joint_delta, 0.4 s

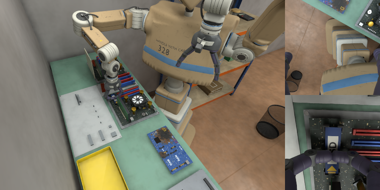R joints 99 33 -114 118 -70 -4 24, 328 -233 12, 1 0 -100, -86 51 0, 0, tips 0 -8 128, 0 6 129. L joints 160 17 -111 109 -70 62 -89, 278 154 353, 0 0 -100, 0 -100 0, 126, tips 0 75 146, 0 -74 147. Torso joints 460. Base. Camera 818 237 719, -61 -35 -71, -53 85 3

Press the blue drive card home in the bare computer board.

R504500503500495507501500t500524481i500466467 L501498498497499501497500 B500500500
